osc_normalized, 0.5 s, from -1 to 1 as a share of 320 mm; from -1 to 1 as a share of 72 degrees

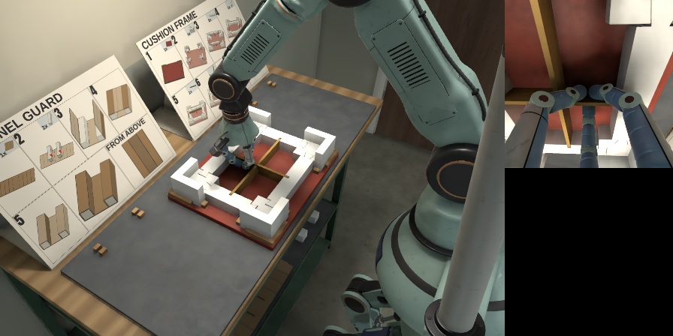R 436 8 50, -4 -8 -100, 86 -50 1, 9, tips 0 -12 146, 9 4 146, -14 8 147. Base. Camera -5 645 782, 39 -60 -70, -85 -53 -1

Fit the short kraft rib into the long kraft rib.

[-0.095, -0.003, 0.233, 0.019, -0.006, -0.001, 0.21, 0.000, -0.067, 0.000, 0.060, 0.039, 0.002, -0.048, 0.031, -0.003, 0.000, 0.000, 0.000]
